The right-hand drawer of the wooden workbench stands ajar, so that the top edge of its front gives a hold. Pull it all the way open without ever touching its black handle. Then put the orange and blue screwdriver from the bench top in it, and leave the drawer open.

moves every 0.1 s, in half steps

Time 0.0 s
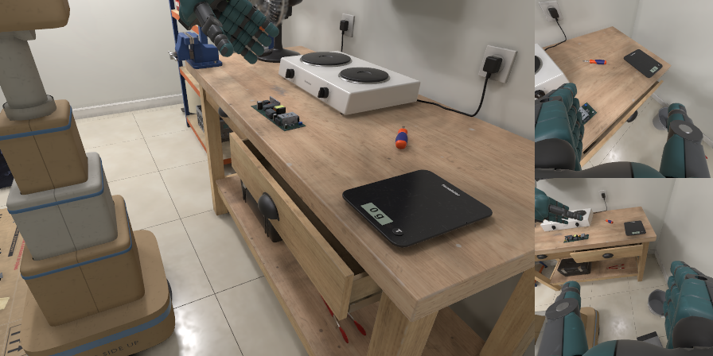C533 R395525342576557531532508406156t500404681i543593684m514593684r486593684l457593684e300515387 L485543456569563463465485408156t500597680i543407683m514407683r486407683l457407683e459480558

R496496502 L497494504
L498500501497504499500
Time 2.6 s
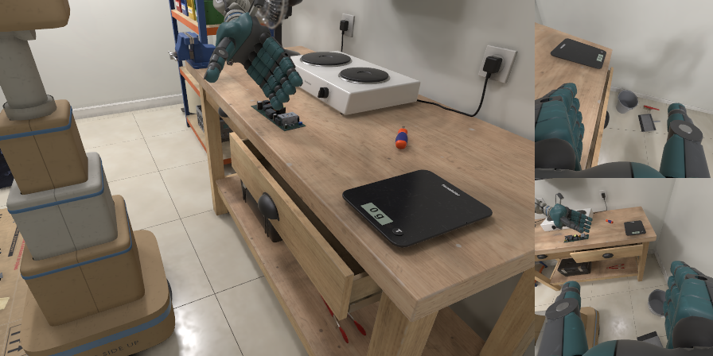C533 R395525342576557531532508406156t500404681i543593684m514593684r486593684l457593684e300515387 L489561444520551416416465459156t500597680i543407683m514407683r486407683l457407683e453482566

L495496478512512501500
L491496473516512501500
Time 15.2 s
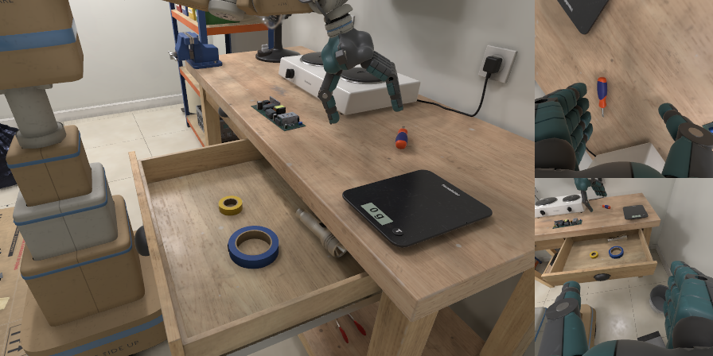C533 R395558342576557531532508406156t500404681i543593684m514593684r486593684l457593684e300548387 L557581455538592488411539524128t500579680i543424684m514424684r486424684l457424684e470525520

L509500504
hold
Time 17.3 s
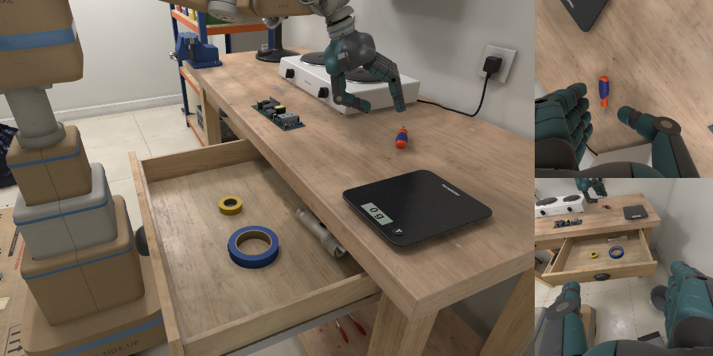C533 R395558342576557531532508406156t500404681i543593684m514593684r486593684l457593684e300548387 L558581455539591489412541523050t500501670i543424684m514424684r486424684l457424684e470525518

Lt500487494
L495494503
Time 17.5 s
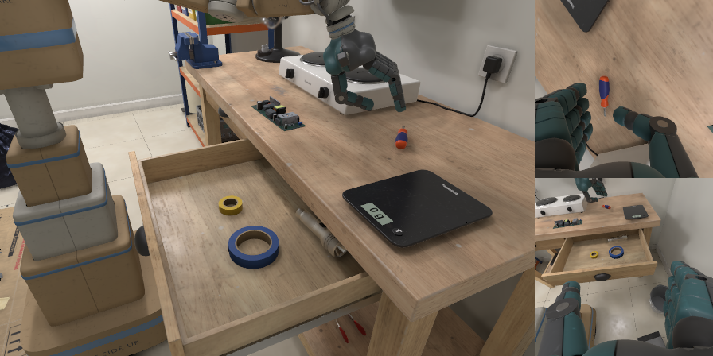C533 R395558342576557531532508406156t500404681i543593684m514593684r486593684l457593684e300548387 L558581455539591489412541523043t500494668i543424684m514424684r486424684l457424684e470525518

hold
hold
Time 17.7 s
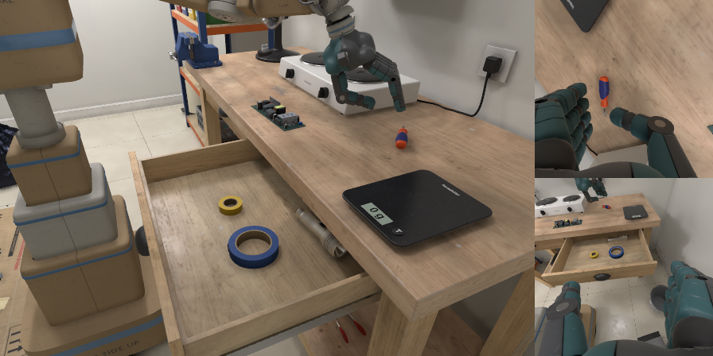C533 R395558342576557531532508406156t500404681i543593684m514593684r486593684l457593684e300548387 L558581455539591489412541523040t500490666i543424684m514424684r486424684l457424684e470525519

L504502503
L512512501501500497500
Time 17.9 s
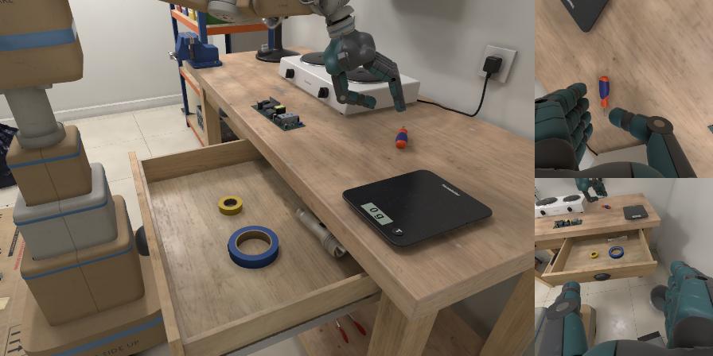C533 R395558342576557531532508406156t500404681i543593684m514593684r486593684l457593684e300548387 L559581455539591489412541523038t500488665i543424684m514424684r486424684l457424684e470526518

L523530497500498496500
L535542498499496494500
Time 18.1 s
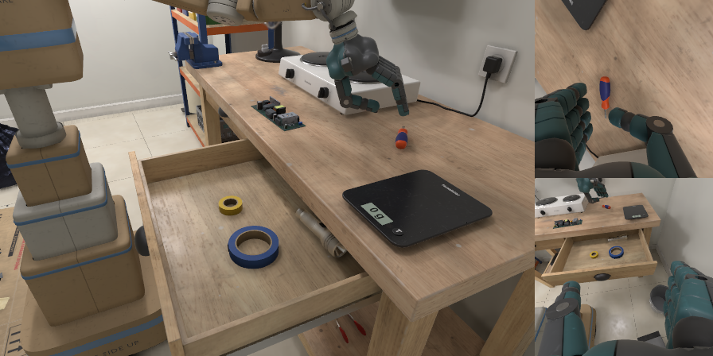C533 R395558342576557531532508406156t500404681i543593684m514593684r486593684l457593684e300548387 L560583454540591489412541523038t500488665i543424684m514424684r486424684l457424684e470528514

L539550498499496494500
L538552496499496494500
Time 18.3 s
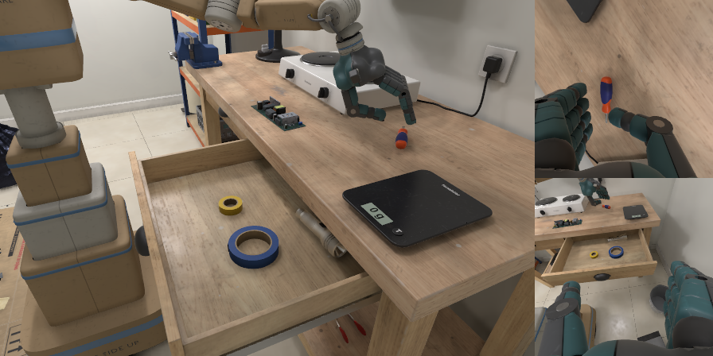C533 R395558342576557531532508406156t500404681i543593684m514593684r486593684l457593684e300548387 L567590454542590490412543522038t500488665i543424684m514424684r486424684l457424684e470530508

L529550496499496494500
L517542498
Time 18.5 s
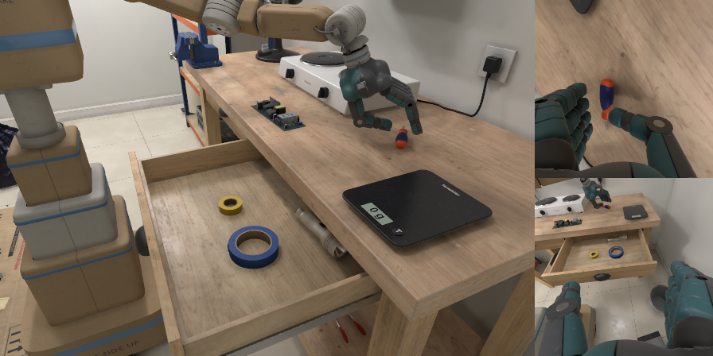C533 R395558342576557531532508406156t500404681i543593684m514593684r486593684l457593684e300548387 L571597453543590490412544520038t500488665i543424684m514424684r486424684l457424684e469531501

L507530501
L501516502
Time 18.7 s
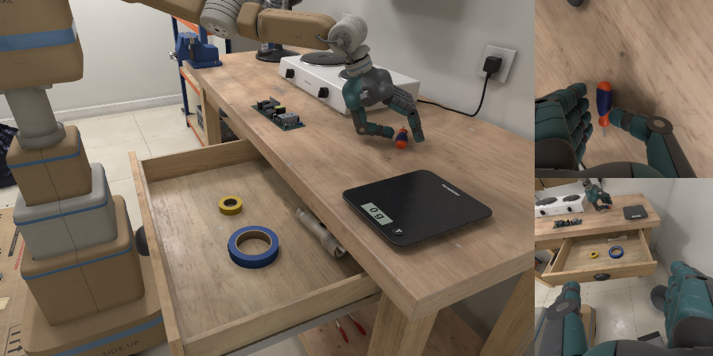C533 R395558342576557531532508406156t500404681i543593684m514593684r486593684l457593684e300548387 L572600453543590490413544520038t500488665i543424684m514424684r486424684l457424684e469531496

L497504504
hold
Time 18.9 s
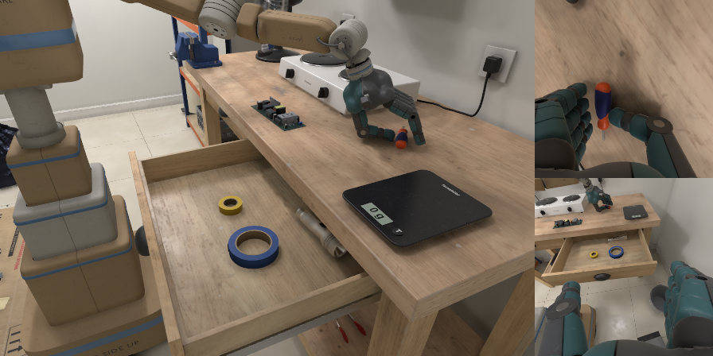C533 R395558342576557531532508406156t500404681i543593684m514593684r486593684l457593684e300548387 L573602453544589490413545520038t500488665i543424684m514424684r486424684l457424684e469530494

hold
hold
hold
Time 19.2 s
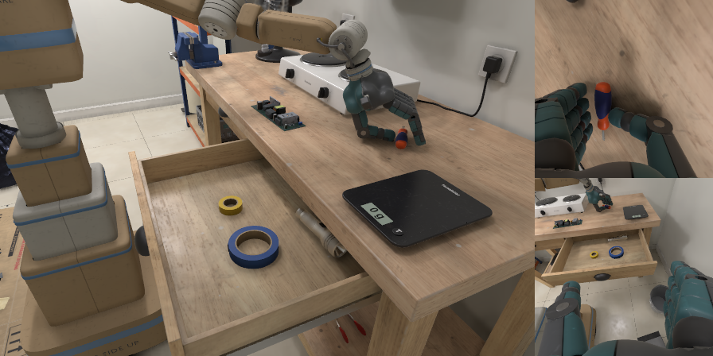C533 R395558342576557531532508406156t500404681i543593684m514593684r486593684l457593684e300548387 L573602453544589490413545520038t500488665i543424684m514424684r486424684l457424684e469530494

L490492503
L488492504
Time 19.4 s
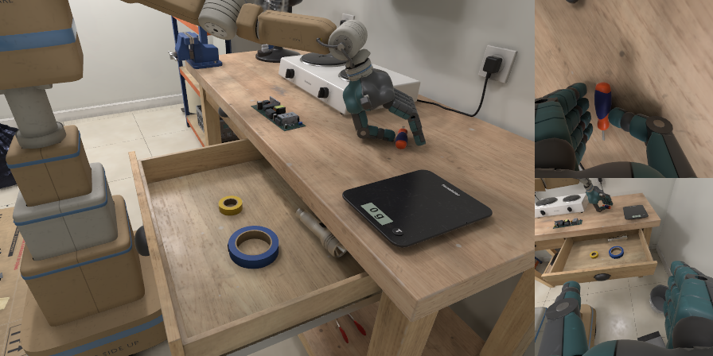C533 R395558342576557531532508406156t500404681i543593684m514593684r486593684l457593684e300548387 L573602453544589490413545520038t500488665i543424684m514424684r486424684l457424684e468531495

L487492505
hold
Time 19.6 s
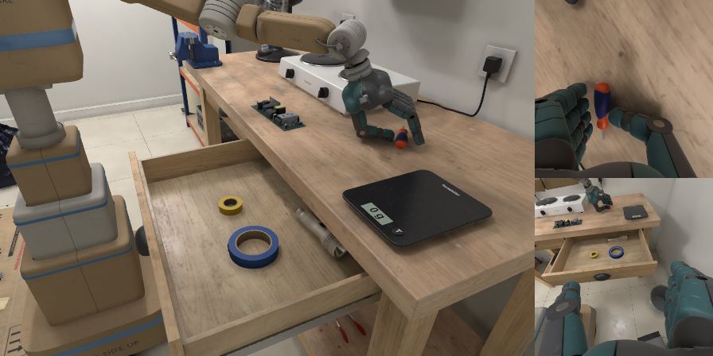C533 R395558342576557531532508406156t500404681i543593684m514593684r486593684l457593684e300548387 L572602453544589490413545520038t500488665i543424684m514424684r486424684l457424684e468531496

hold
hold
Li500507500m500507500r500507500l500507500
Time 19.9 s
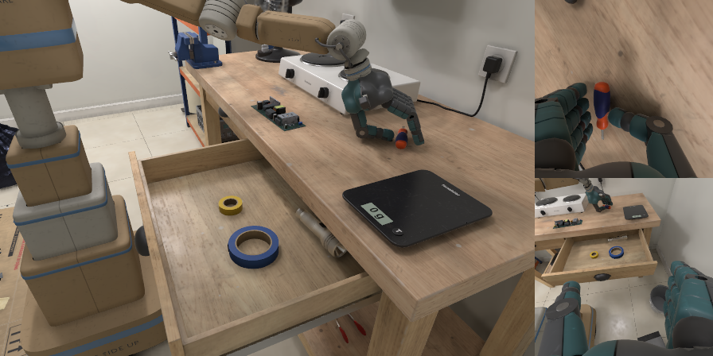C533 R395558342576557531532508406156t500404681i543593684m514593684r486593684l457593684e300548387 L572602453544589490413545520038t500488665i543424684m514424684r486424684l457424684e468532496

Li500514502m500514502r500514502l500514502
Li500514502m500514502r500514502l500514502
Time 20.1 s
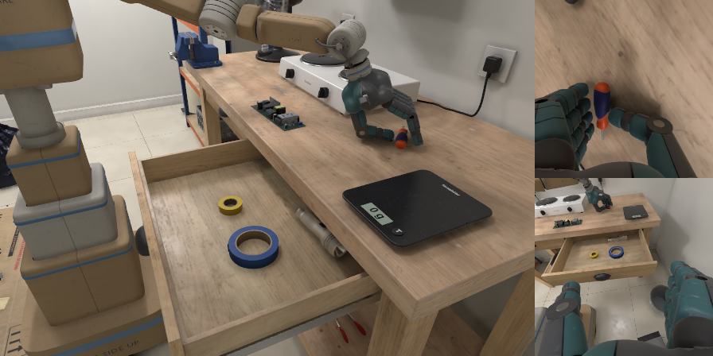C533 R395558342576557531532508406156t500404681i543593684m514593684r486593684l457593684e300548387 L572602453544589490413545520032t500488665i543430684m514430684r486430684l457430684e468531496

Li500514501m500514501r500514501l500514501
Li500514501m500514501r500514501l500514501
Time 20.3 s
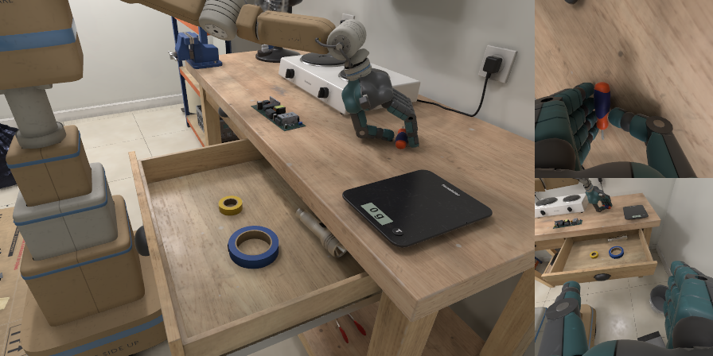C533 R395558342576557531532508406156t500404681i543593684m514593684r486593684l457593684e300548387 L572602453544589490413545520025t500488665i543437685m514437685r486437685l457437685e468531496

Li500514500m500514500r500514500l500514500
Li500514500m500514500r500514500l500514500
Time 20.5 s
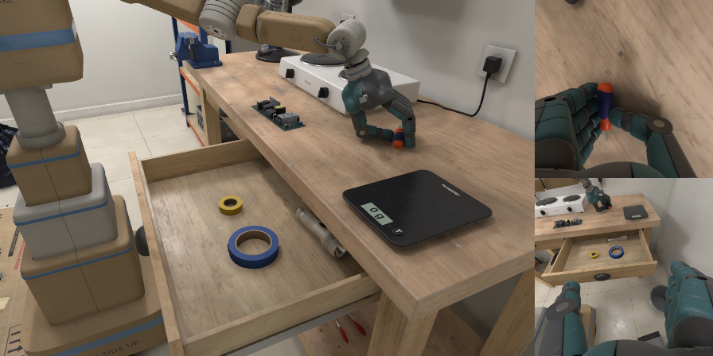C533 R395558342576557531532508406156t500404681i543593684m514593684r486593684l457593684e300548387 L572602453544589490413545520016t500488665i543446686m514446686r486446686l457446686e468531496

Li500514499m500514499r500514499l500514499
Lt500498498i500514499m500514499r500514499l500514499
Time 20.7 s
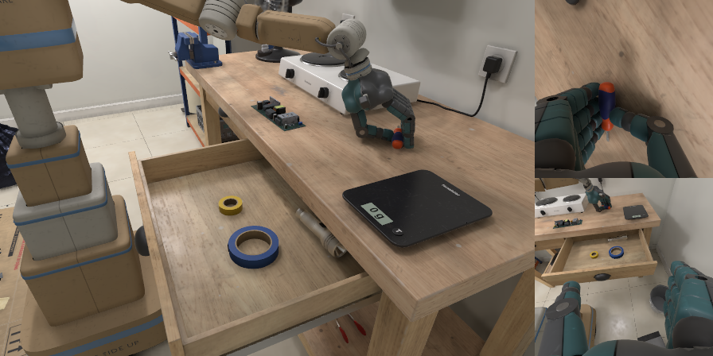C533 R395558342576557531532508406156t500404681i543593684m514593684r486593684l457593684e300548387 L573602453544589490413545520014t500490665i543450686m514450686r486450686l457450686e468531496

Lt500495497i500514499m500514499r500514499l500514499
Lt500492496i500514499m500514499r500514499l500514499
Lt500488494
L491498505i500514498m500514498r500514498l500514498
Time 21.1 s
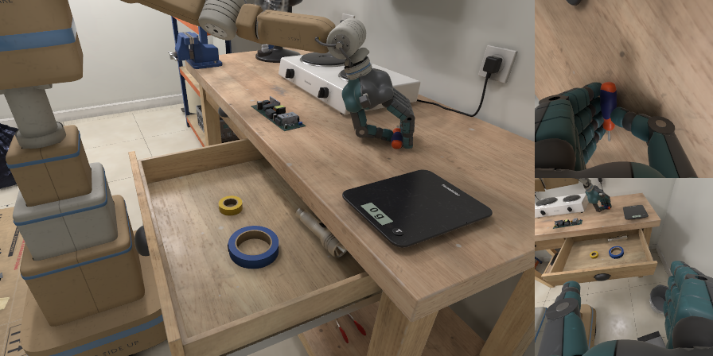C533 R395558342576557531532508406156t500404681i543593684m514593684r486593684l457593684e300548387 L573601453545589490413546520013t500491666i543452686m514452686r486452686l457452686e468531496

L489492505
L489482505
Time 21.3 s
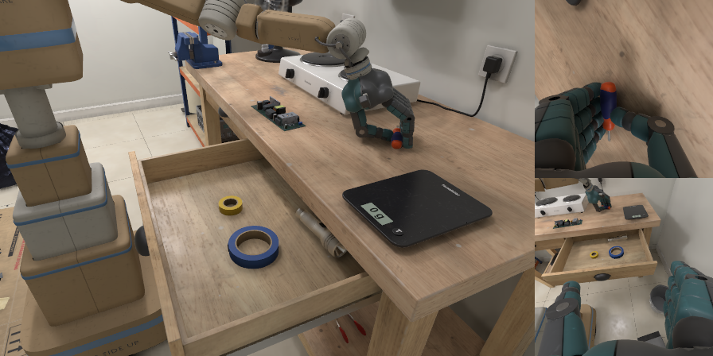C533 R395558342576557531532508406156t500404681i543593684m514593684r486593684l457593684e300548387 L573601453544589490413546520013t500491666i543452686m514452686r486452686l457452686e468532497

L486462507
L481444507
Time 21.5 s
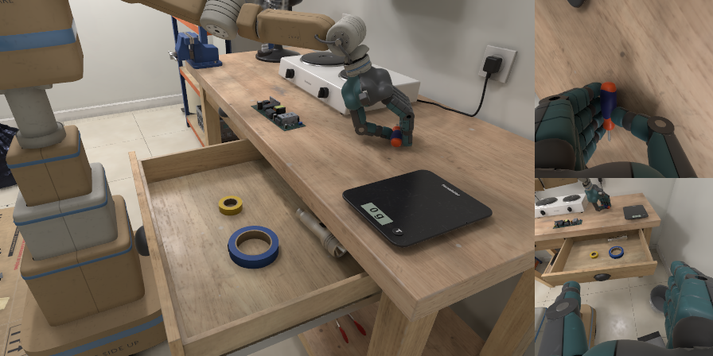C533 R395558342576557531532508406156t500404681i543593684m514593684r486593684l457593684e300548387 L572599453544589490413545520013t500491667i543452686m514452686r486452686l457452686e469532500

L476438510
L475442508498500501500
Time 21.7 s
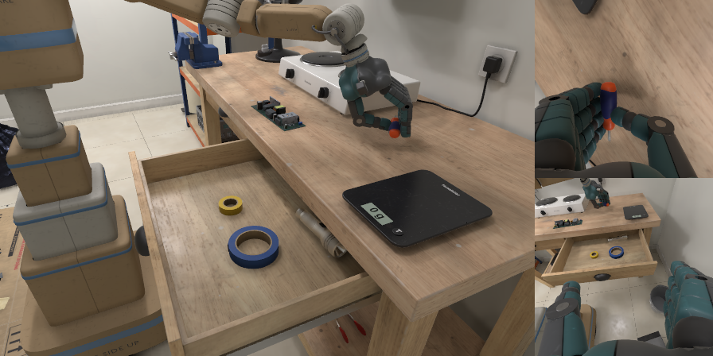C533 R395558342576557531532508406156t500404681i543593684m514593684r486593684l457593684e300548387 L570594453544589490413545520013t500491667i543452686m514452686r486452686l457452686e469531506

L479456506
L487472505
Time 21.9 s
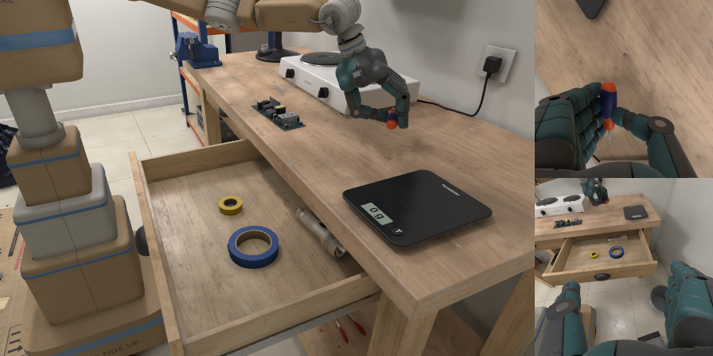C533 R395558342576557531532508406156t500404681i543593684m514593684r486593684l457593684e300548387 L567588454544589490413545520013t500491667i543452686m514452686r486452686l457452686e470530509

L491486505
hold
